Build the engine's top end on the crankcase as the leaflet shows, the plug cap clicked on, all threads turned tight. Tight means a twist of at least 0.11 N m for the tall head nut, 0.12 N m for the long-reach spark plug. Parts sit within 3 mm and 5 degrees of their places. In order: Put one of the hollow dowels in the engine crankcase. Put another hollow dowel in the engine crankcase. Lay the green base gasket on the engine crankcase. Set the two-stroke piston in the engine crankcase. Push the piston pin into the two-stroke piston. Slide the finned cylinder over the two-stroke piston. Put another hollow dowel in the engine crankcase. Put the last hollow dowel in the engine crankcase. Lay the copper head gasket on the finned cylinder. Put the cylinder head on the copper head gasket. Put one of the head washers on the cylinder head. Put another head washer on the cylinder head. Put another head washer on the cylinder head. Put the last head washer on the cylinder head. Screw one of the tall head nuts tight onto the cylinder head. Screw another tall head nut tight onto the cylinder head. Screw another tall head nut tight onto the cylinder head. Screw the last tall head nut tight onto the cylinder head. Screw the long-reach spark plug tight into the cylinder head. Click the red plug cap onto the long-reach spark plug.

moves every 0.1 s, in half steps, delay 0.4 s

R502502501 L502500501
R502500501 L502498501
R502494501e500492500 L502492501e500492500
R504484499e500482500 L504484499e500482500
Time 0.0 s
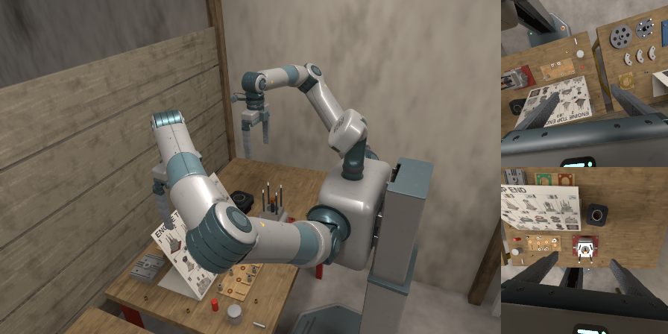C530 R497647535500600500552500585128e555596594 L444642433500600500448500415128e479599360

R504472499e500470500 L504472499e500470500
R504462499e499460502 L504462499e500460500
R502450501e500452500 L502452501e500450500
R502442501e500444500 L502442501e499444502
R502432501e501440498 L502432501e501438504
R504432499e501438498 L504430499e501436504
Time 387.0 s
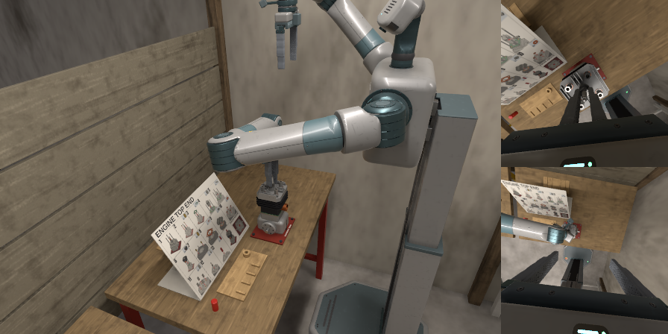C530 R529571558500600500541500591128e579520624 L509685531500600500582500557020e476605454

L502506501499656502500
L502506501499656502500
L502506501499656502500
L502506501498656501500
L502506501498656499500e500474515
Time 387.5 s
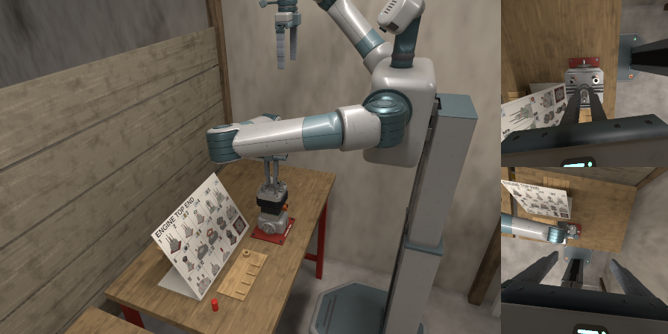C530 R529571558500600500541500591128e579520624 L509685531500600500591500459020e475599456

L502506501498656499500
L504506499498656499500
L504506499500656500500e501476513
L504506499500656500500
L504506499498656499500
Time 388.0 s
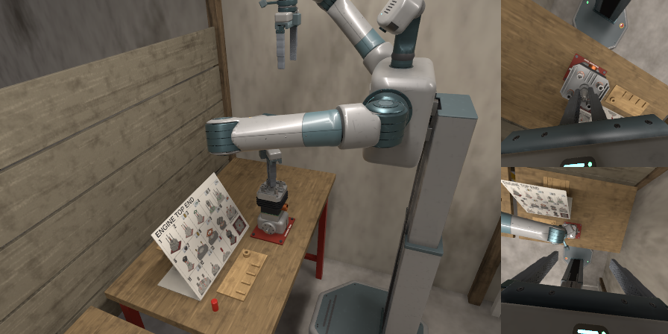C530 R529571558500600500541500591128e579520624 L509685531500600500513500401020e475594457

L504506499498656501500e501476513
L504506499498656501500
L502506499499650502500e501476511
L502506499500612500500
L502506499500568500510
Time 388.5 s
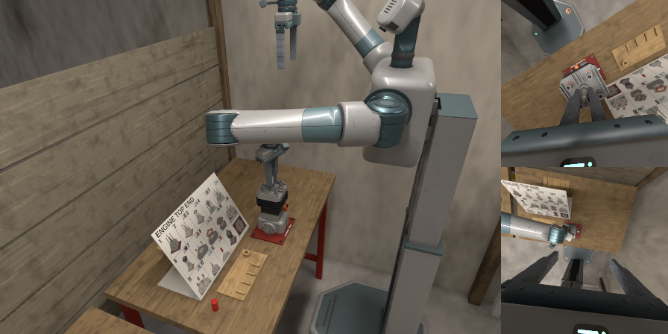C530 R528571558500600500541500591128e578520624 L509685531500600500422500437020e475589459

hold
hold
hold
hold
hold
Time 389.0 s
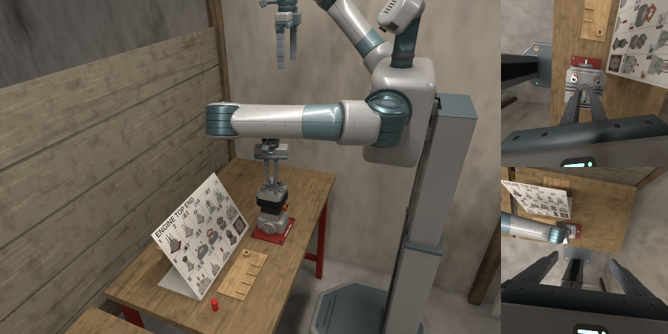C530 R529571558500600500541500591128e578520624 L509686531500600500402500517031e475585461

hold
hold
L502500499500454500500
L502500499500408500500
L502502499500370500500e498522491
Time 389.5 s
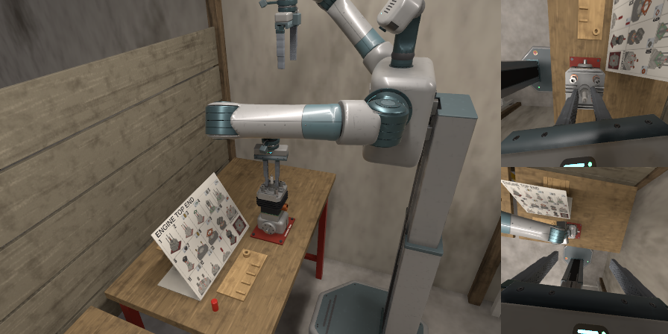C530 R529571558500600500541500591128e579520624 L509686531500600500403500523030e475585461

L502502499500354500500
L502502499500350500500
L502500501500346500500e498518493
L502500499500346500500
L502500501502346501500
L502502499502346501500
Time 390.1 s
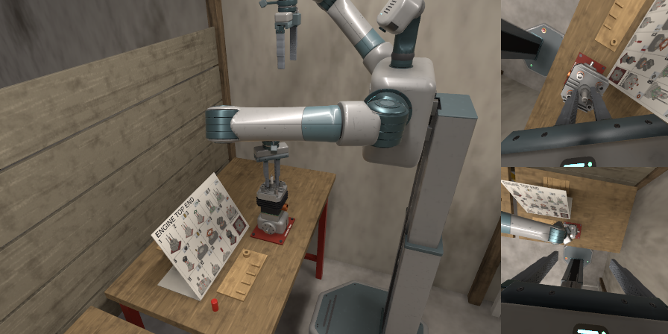C530 R529571558500600500541500591128e579520624 L509686531500600500405500468030e475587460

L501502498502346501500
L502502499500346500500e500528492
L502500499500346500500
L502500501500346500500
L502500499502346501500e501522490
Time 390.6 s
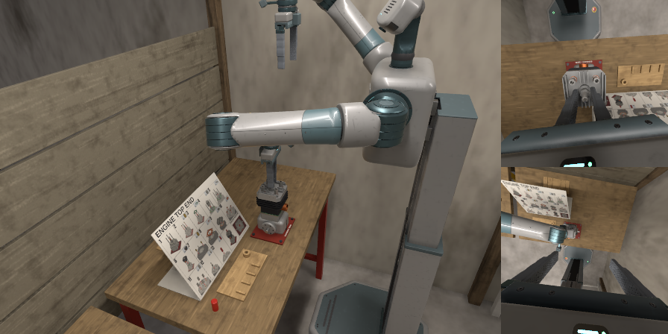C530 R529571558500600500541500591128e579520624 L509686531500600500477500403030e475592459

L502500499502344501500
L502502499502344501500
L502502499500346500500
L501500498500346500500e504528495
L501500498500346500500
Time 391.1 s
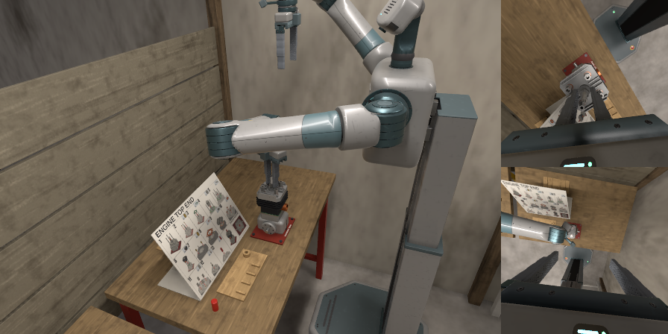C530 R529571558500600500541500591128e579520624 L510686531500600500563500423030e475597457

L502500501502346501500
L502502501502346501500e504530493
L502502499502346501500
L502500499500346500500
L502500499500346500500
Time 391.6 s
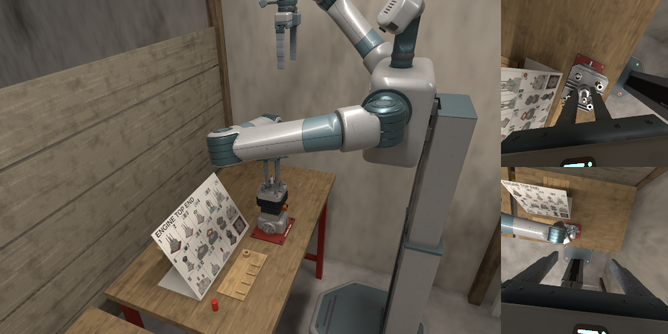C530 R528571558500600500541500591128e579520624 L509686531500600500597500524030e476603455

L502500501500346500500e505530495
L502502499500352500500
L501502498500390500500
L502502499500434500500
hold
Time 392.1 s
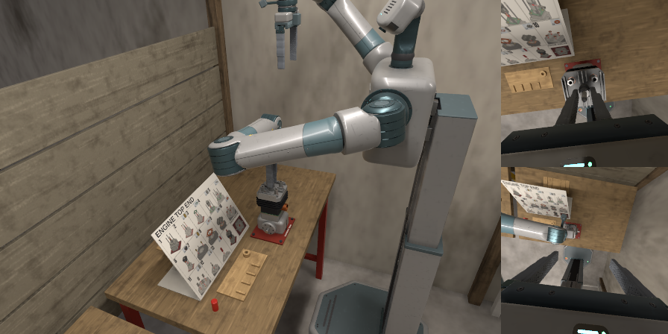C530 R528571558500600500541500591128e579520624 L509686531500600500531500595030e476609453

hold
hold
L502500501500500500470
hold
hold
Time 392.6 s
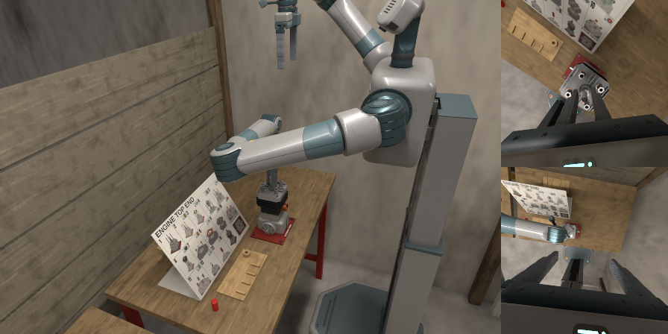C530 R528571558500600500541500591128e579520624 L509686531500600500464500593030e477613453

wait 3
L502500499499546502500
L502500499499590502500e495476505
L502500499499630502500
L502500499500646500500
L502500499500652500500
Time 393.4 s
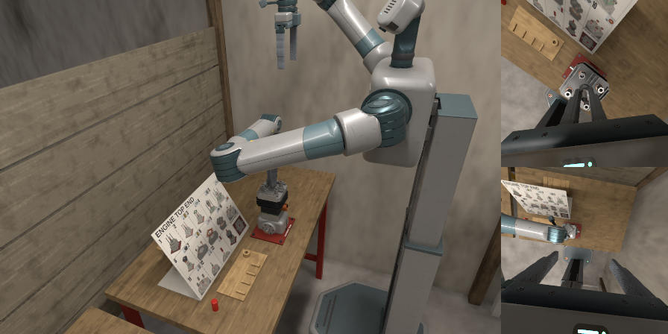C530 R528571558500600500541500591128e579520624 L509686531500600500463500593020e477613453

L502500501500654500500e494466507
L502500501500654500500
L502500501500654500500
L502500501499654502500e495466509
L502500501499654502500
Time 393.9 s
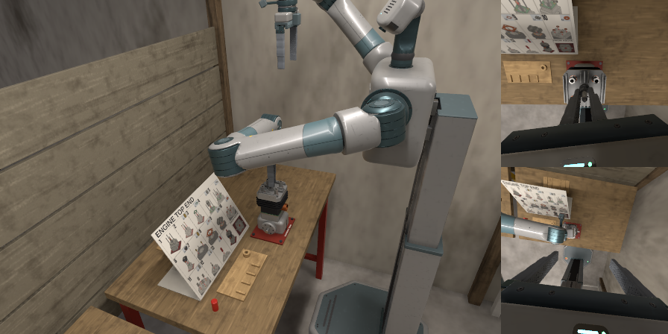C530 R528571558500600500541500591128e579520624 L509686531500600500536500593020e476609453

L502500501499654502500
L502500501500654500500e497466510
L502500501500654500500
L502500501500654500500
L502500499500654500500
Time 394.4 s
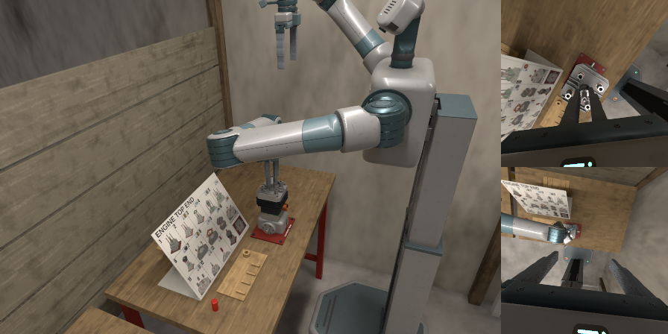C530 R528571558500600500541500591128e579520624 L509686531500600500598500518020e475602455

L502500499499656502500e499472510
L502500499499656502500
L504500499499656502500
L504500499499654502500e499470510
L504500499499654502500
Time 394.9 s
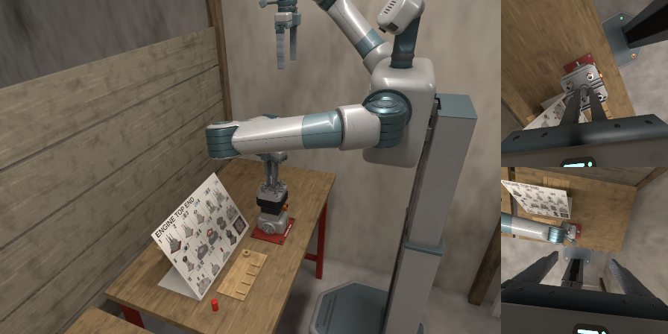C530 R528571558500600500541500591128e579520624 L509686531500600500567500426020e475597456

L504500499498654499500
L502500499498654499500
L502500499498654499500e502472515
L502500499499654502500
L502500499499656502500
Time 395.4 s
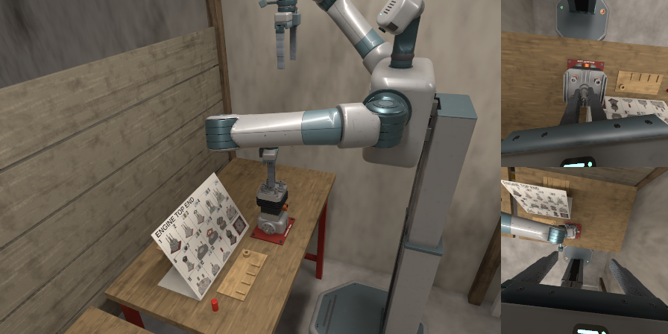C530 R528571558500600500541500591128e579520624 L509686531500600500471500404020e475592458

L502500499499648502500
L502500499499610502500
L502500499499566502510
hold
hold
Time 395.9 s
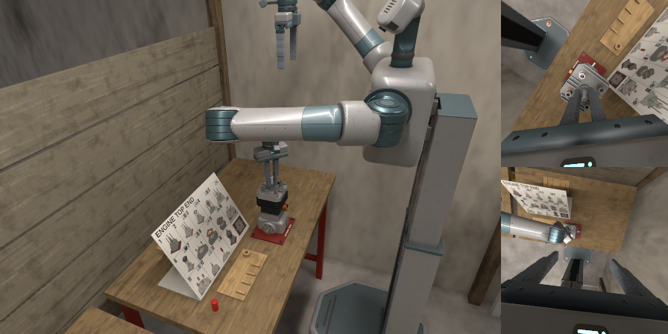C530 R528571558500600500541500591128e579520624 L509686531500600501403500474020e475587460

hold
hold
hold
L502502499500454500500e500502500
L502502499500408500500
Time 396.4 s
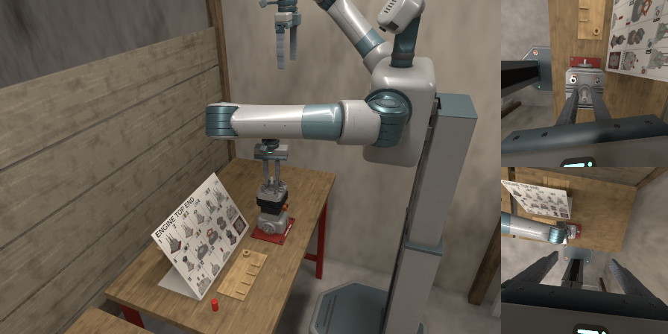C530 R529571558500600500541500591128e579520624 L510686531500600500403500523030e475585461

L502502499500370500500
L502502499500356500500
L501502498500350500500e498520491
L500500500502348501500
L501500498502346501500
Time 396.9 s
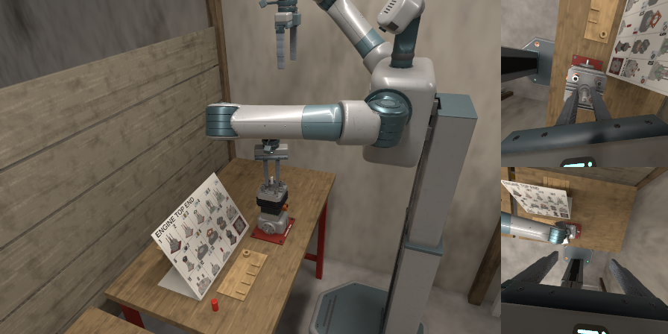C530 R529571558500600500541500591128e579520624 L510686531500600500400500497030e475585461

L502500499502346501500
L502502499501346498500e499528487
L502502499500346500500
L502502501500346500500
L502500501500346500500e500526492
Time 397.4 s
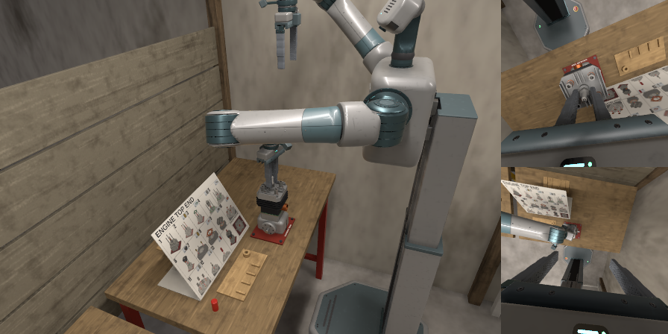C530 R529571558500600500541500591128e578520624 L509686531500600500448500415030e475590459

L502500501502346501500
L502502499502346501500
L502500499502346501500e501528488
L502502499502346501500
L502500499500346500500e501524490
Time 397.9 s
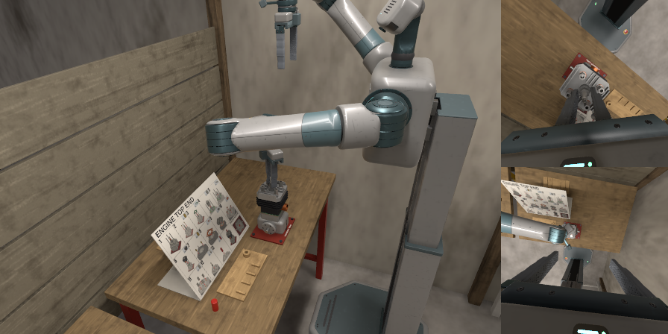C530 R528571558500600500541500591128e579520624 L509686531500600500545500411030e475595457

L502502499500348500500
L502502499500348500500
L502502499500346500500e504528495
L502500501502346501500
L502500501502346501500
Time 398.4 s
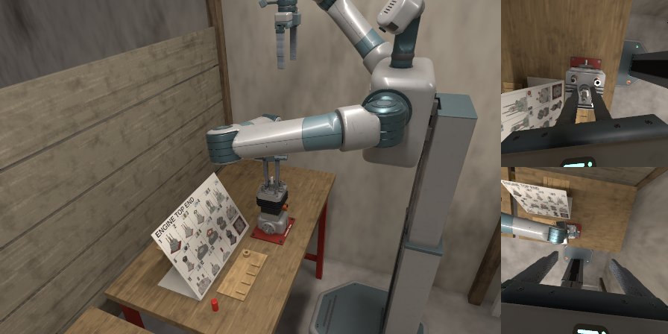C530 R528571558500600500541500591128e579520624 L509686531500600500600500492030e475601455

L502500501502346501500
L502502499500346500500e505532495
L502502499500346500500
L502502499500354500500
L502500501500392500500
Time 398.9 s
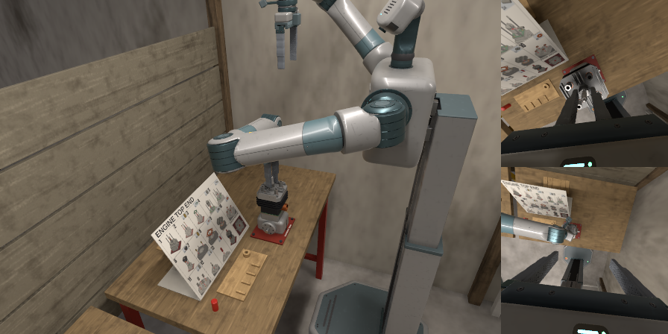C530 R528571558500600500541500591128e579520624 L509686531500600500559500580030e476606454

L501502498500436500500
hold
hold
L502500499
L502500501500500500470
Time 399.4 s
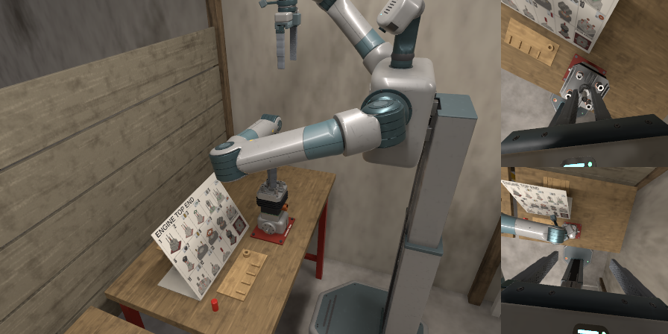C530 R528571558500600500541500591128e579520624 L510686531500600500473500596030e477613453

hold
hold
hold
hold
hold
